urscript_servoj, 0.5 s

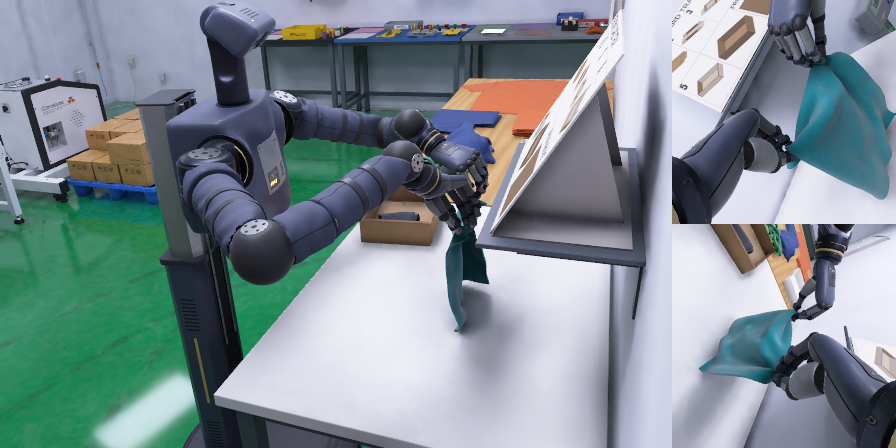R joints 87 56 -78 116 84 -51 -31, 538 -134 1051, 49 -2 -87, 12 99 4, 0, tips 17 41 123, 21 57 125, 4 56 124, -13 52 122, -28 54 109. L joints 64 38 -61 120 36 -66 24, 561 50 1039, 48 -2 -88, -62 70 -35, 0, tips 14 -39 125, 22 -55 127, 4 -45 124, -13 -47 122, -28 -49 109. Torso joints 683. Base. Camera 573 -1215 1575, -23 88 -42, 97 22 -8
servoj([1.5116, 0.9832, -1.3662, 2.0206, 1.4709, -0.8952, -0.5382]) # right
rq_move(254) # right
set_thumb([0.017, 0.041, 0.123]) # right
set_index([0.021, 0.057, 0.125]) # right
set_middle([0.004, 0.056, 0.124]) # right
set_ring([-0.013, 0.052, 0.122]) # right
set_little([-0.028, 0.054, 0.109]) # right
servoj([1.1158, 0.6646, -1.0560, 2.1003, 0.6266, -1.1483, 0.4222]) # left
rq_move(255) # left
set_thumb([0.014, -0.039, 0.125]) # left
set_index([0.022, -0.055, 0.127]) # left
set_middle([0.004, -0.045, 0.124]) # left
set_ring([-0.013, -0.047, 0.122]) # left
set_little([-0.028, -0.049, 0.109]) # left
set_torso([0.683])
set_base([0.000, 0.000, 0.0000])

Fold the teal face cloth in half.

servoj([1.4667, 1.0213, -1.3820, 2.0999, 1.4727, -0.9039, -0.4780]) # right
rq_move(255) # right
set_thumb([0.016, 0.047, 0.121]) # right
set_index([0.020, 0.052, 0.124]) # right
set_middle([0.004, 0.055, 0.124]) # right
set_ring([-0.013, 0.053, 0.122]) # right
servoj([1.0420, 0.6761, -1.0626, 2.1877, 0.5890, -1.2292, 0.5327]) # left
rq_move(254) # left
set_thumb([0.016, -0.053, 0.120]) # left
set_index([0.020, -0.044, 0.123]) # left
set_ring([-0.013, -0.048, 0.122]) # left
set_little([-0.027, -0.049, 0.109]) # left
